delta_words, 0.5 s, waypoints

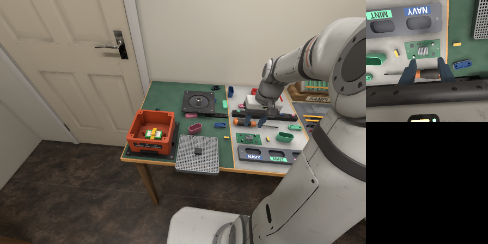R 272 479 423, -1 100 0, -99 -1 11, 42. Base. Head 8 48. Camera 580, 0 74 67, 100 0 0

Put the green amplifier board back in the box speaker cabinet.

R right 12 down 61 away 2 tipaway 0 B500500500
